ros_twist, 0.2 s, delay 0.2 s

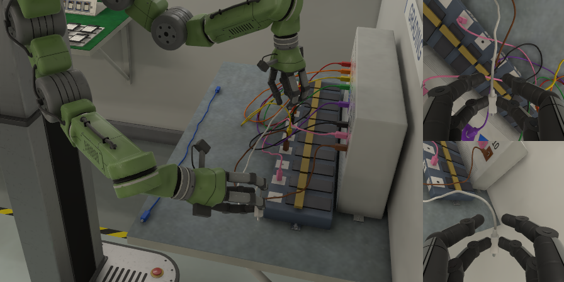R 521 -282 197, 76 49 -42, 61 -34 71, 23, tips 19 -20 146, 18 19 147, -18 12 145, -18 -10 145. L 538 140 191, 16 -2 -99, -73 67 -13, 22, tips 19 19 146, 18 -19 146, -18 -12 146, -18 10 145. Base. Camera 611 -1025 816, -20 81 -55, 97 25 2

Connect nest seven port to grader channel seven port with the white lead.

right_twist: {linear: {x: 0.065, y: 0.216, z: 0.006}, angular: {x: 0.89, y: -0.24, z: 0.02}}
right_gripper: {position: 0.023}
right_thumb: {thumb_x: 0.000, thumb_y: 0.000, thumb_z: 0.000}
right_index: {index_x: 0.000, index_y: 0.000, index_z: 0.000}
right_middle: {middle_x: 0.000, middle_y: 0.000, middle_z: 0.000}
right_ring: {ring_x: 0.000, ring_y: 0.000, ring_z: 0.000}
left_twist: {linear: {x: 0.075, y: 0.009, z: 0.014}, angular: {x: 0.12, y: 0.02, z: -0.72}}
left_gripper: {position: 0.023}
left_thumb: {thumb_x: 0.000, thumb_y: 0.000, thumb_z: 0.000}
left_index: {index_x: 0.000, index_y: 0.000, index_z: 0.000}
left_middle: {middle_x: 0.000, middle_y: 0.000, middle_z: 0.000}
left_ring: {ring_x: 0.000, ring_y: 0.000, ring_z: 0.000}
cmd_vel: {linear: {x: 0.000, y: 0.000}, angular: {z: 0.00}}
